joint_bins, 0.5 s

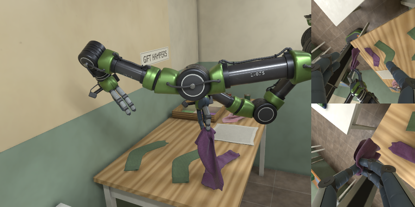R joints -24 31 92 79 -111 119, 467 140 1089, -30 40 -87, 51 -70 -50, 0, tips 0 -14 142, 12 0 145, -12 -1 146. L joints 16 74 39 38 -109 150, 717 331 1217, -42 -21 -88, 76 -62 -21, 100, tips 0 59 145, 12 -58 147, -12 -58 147. Torso joints 653. Base. Camera 163 1040 1500, 49 -82 -29, -87 -49 -8

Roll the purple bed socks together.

127 128 127 128 129 128 0 128 128 128 128 128 128 128 128 128 128 128 128 128 128 128 203 128 128 128 128 128 128 128 128 128 128 128 128 128
